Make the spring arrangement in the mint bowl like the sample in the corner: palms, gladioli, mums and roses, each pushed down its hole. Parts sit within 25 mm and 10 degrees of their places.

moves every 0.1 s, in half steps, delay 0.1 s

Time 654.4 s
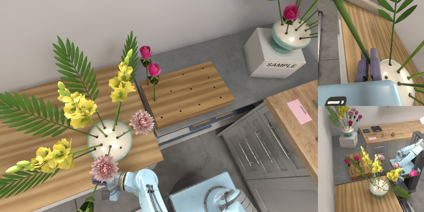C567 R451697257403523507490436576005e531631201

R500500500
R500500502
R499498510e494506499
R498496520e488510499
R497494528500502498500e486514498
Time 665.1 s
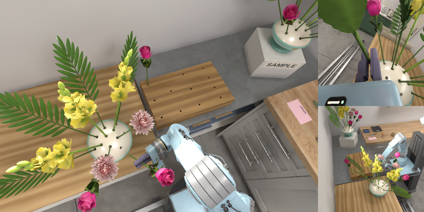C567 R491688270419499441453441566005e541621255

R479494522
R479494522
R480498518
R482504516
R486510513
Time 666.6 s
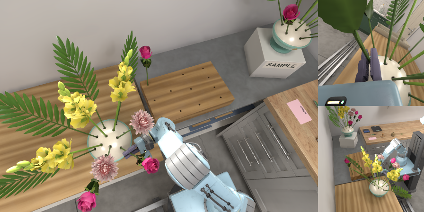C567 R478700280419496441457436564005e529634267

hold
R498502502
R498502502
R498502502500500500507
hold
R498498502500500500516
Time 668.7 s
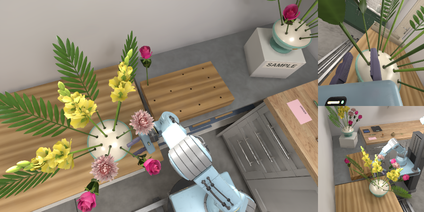C567 R484698290415496448461438568041e534633271

R523496545486532496500
R519496546486534498500
R519494548486534498500
R517496548486536500500
R517496548486536500500
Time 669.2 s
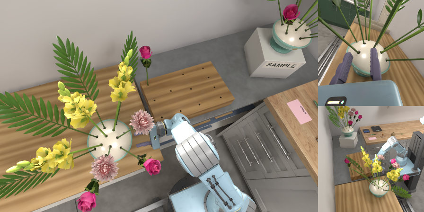C567 R489697302404493474482447583041e537631273

R514498550486534500500
R514496550486534500500
R514498550486536500500
R516500550486536500500
R516502552486534500500
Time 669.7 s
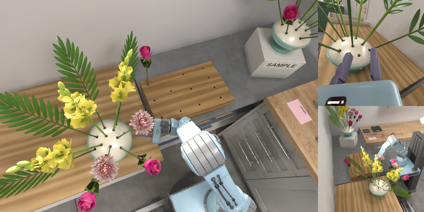C567 R493696317401492511514460591041e540629273

R516502554486534498500
R516502556484534498500
R516504556484534498500
R517508560482534498500
R519510565482532496500
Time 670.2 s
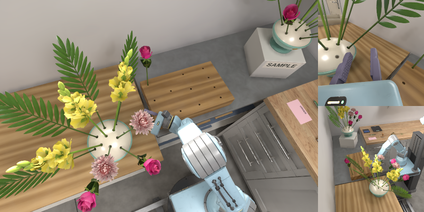C567 R498698332409497542542474587041e540628271

R520512571480532496500
R522516575478530495500e484508496
R523518581477528493500
R526522588475528493500
R529524596472526495500
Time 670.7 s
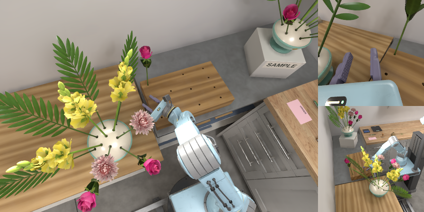C567 R503701351423511563561486578041e538630271

R529526600470524495500
R527526600472522495500
R524524591474522497500
R512518568482520500500
R503512543488516501500
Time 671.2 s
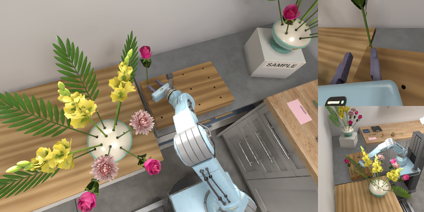C567 R510708376438530573577502564041e536636280

R498506518
hold
R500500500
hold
R498502504
R482508514
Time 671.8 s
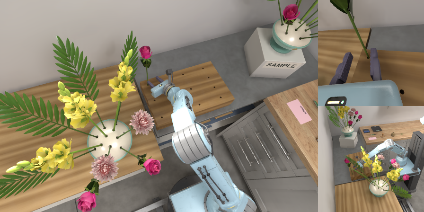C567 R510709380442532575580504560041e535638282

R467516526498502500500
R455522537
R451522539
R456518529
R466510512
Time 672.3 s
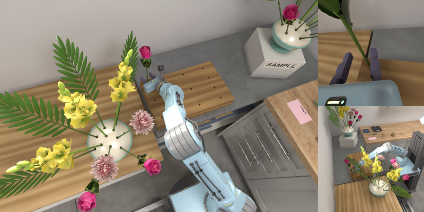C567 R500714388443533575580505560041e531645286

R482504502
hold
hold
R500498500500500500467
hold
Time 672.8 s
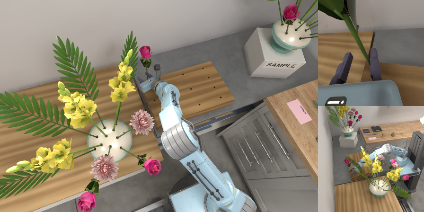C567 R496715389443533575580505560041e528648286

hold
hold
hold
hold
hold
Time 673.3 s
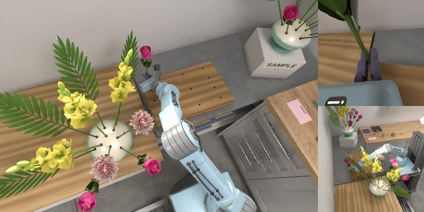C567 R496715389442533575580505560006e528648286

hold
R500486500504500502500
R500472500508500503500
R500464498508500503500
R500466500506500503500
R506466501503498506500
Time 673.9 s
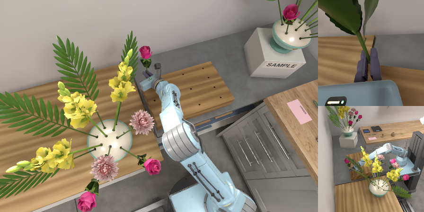C567 R497709389442528576580504560006e529647285

R510464501503498512500
R518464502504500519500
R522466501503500523500
R528468499503500525500
R530470499503500525500
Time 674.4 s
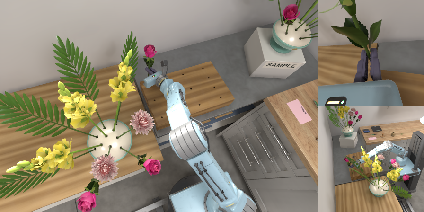C567 R501699389438515577578516561007e535641286

R522480501
R518486504501502506500
R513490506502502502497
hold
R511492505
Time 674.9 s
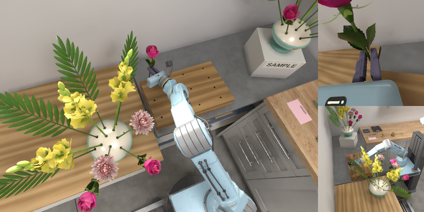C567 R503697388436511576576520562008e537640287

hold
hold
R511492505500504502505
R513492508500504502514
R513494508
R515494510502502500524
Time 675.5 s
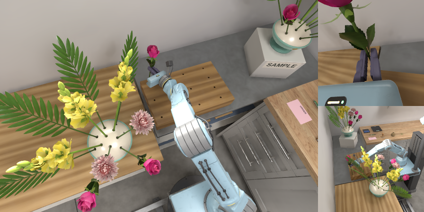C567 R503697389436511576577520561007e537640287

R517494510
R519498512500502500534
R507510505498502496500
R496528500497502490500
R492540499494500483500
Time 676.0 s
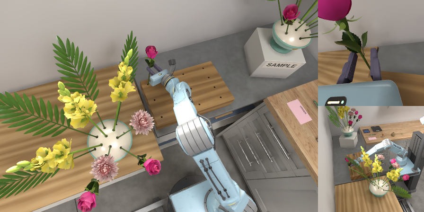C567 R505698390437513577578519560041e537641288

R494546501492500481500
R492548499492500479500
R492548499494500479500
R496540500494502483500
R496532500495502487500
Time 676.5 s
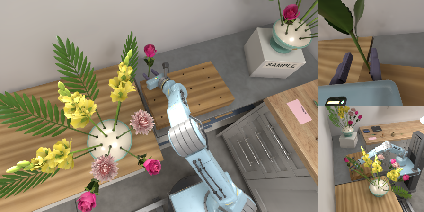C567 R504711390441528576580508559041e532646288

R498516500497500492500
R500504500
hold
hold
R488508501498500504500
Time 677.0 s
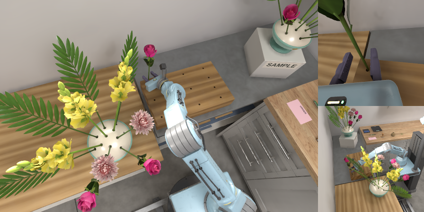C567 R503714390443533575581505559041e531647288

R478514501495500507500
R474514501495500507500
R476508497495500506500
R484502496
hold
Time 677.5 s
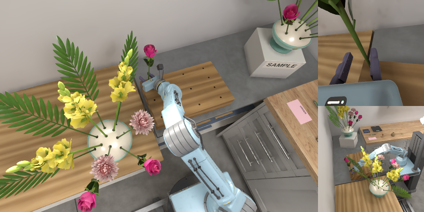C567 R498716390441533574580511559041e530649288

hold
R500500500500500500466
hold
hold
hold
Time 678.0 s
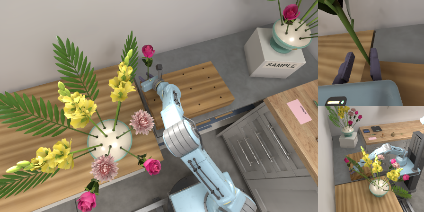C567 R497716390441533574580512559025e530649288

hold
hold
hold
hold
R500486502
R500472504502500498500
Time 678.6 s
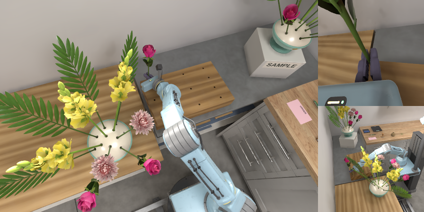C567 R497716390441533574580512559005e530648288

R500466504
R500468504
R504468504500500502500
R506466505502500504500
R507468505501500506500
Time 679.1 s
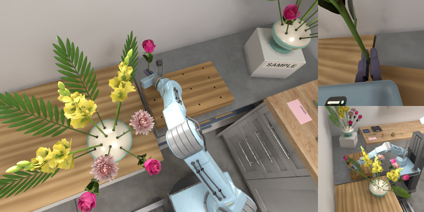C567 R498707391441532574580511559005e533644286

R507466505501500508500
R509466505501500510500
R510472503501500508500
R508482503499500506500
hold
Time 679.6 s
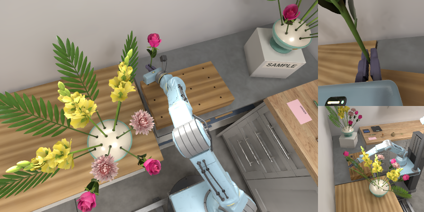C567 R500699392439527575579516559005e537640286

R500500500
hold
hold
hold
R498496486502496504500
R496490467501492510500
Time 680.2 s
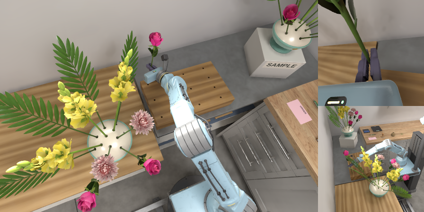C567 R500698392439526574579517559005e538639286

R495486439500488514500
R493484419498486516500
R491484404498484516500
R491484400498484516500
R492484396496482518500
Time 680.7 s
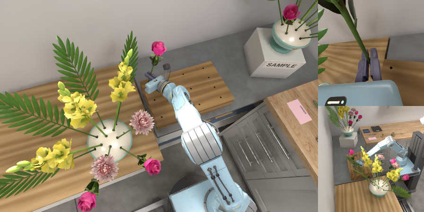C567 R499695375428519567570526567005e542631280

R490482396496482520500
R490482396498482520500
R488480398499482522500
R488478398501482524500
R486476398503484527500
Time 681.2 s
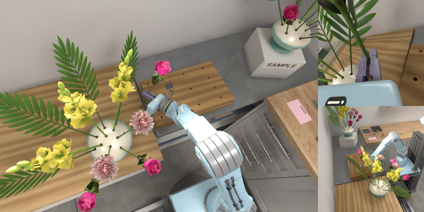C567 R496690347416506554552539576005e549622271

R483474399507484529500
R483474401509484529500
R482476407509484529500
R484476416509484527500
R487486440507488523500
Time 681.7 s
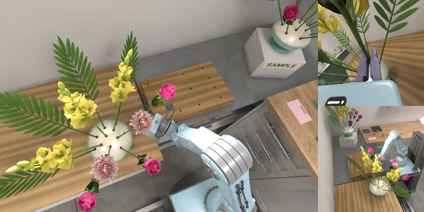C567 R492683318411478540527545585005e552619268

R492494463506490517500
R496498483
hold
hold
hold
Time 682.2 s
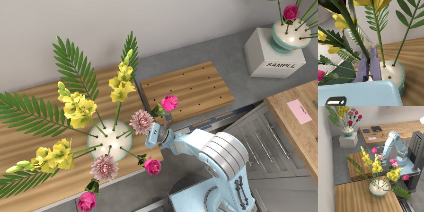C567 R491681311411468534518544588005e551621270

hold
hold
R499510512500500502500
R497520524
R498526534
R498524532
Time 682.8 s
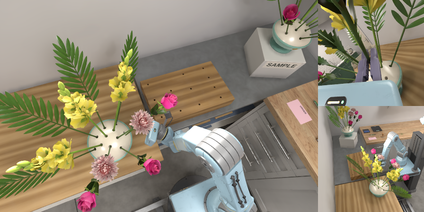C567 R490684316412467534518544588005e549624275

R497524526
R494522515500498502500
R491516505
R492516501500500500500
R489514495
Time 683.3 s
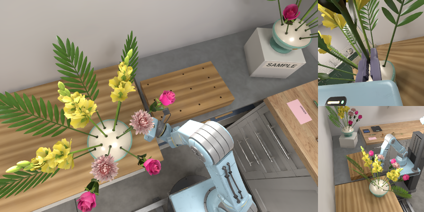C567 R489690319412467533517544588005e546629281

R487516492
R483522492
R479528492
R477532489500500504500
R481534492497500506500
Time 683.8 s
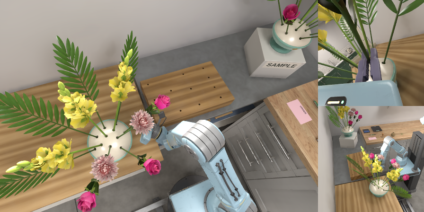C567 R484695317412466533517544588005e542633283

R487532494495500509500
R491524495495500511500
R494514499
R498504500
hold
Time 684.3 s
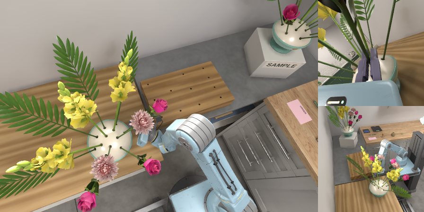C567 R482701316415461535514548587005e540641290

hold
R498502500500500500507
R500504500500500500516
R500506504
R503504510500500500517
R502506514
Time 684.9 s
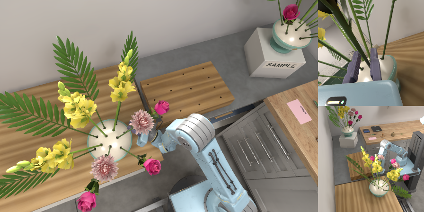C567 R482702317415461535514548587028e539642291

R502508514500500500513
R503506512
R503504510
hold
R500502502
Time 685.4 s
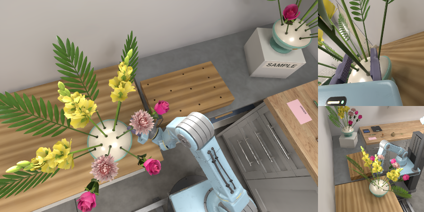C567 R482704320415461535513548587041e540644293

hold
hold
R519508494
R542514489
R555512498500504500500
R557506509500508500500
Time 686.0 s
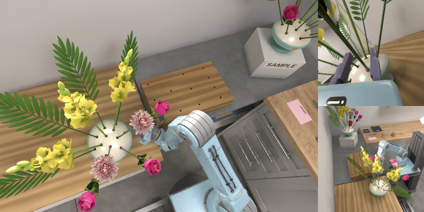C567 R487705319415461535514548587041e542645296

R567496528500512500500e542494523
R577488547500516500500
R584482556500520500500
R592480561500524500500
R592478561500524500500
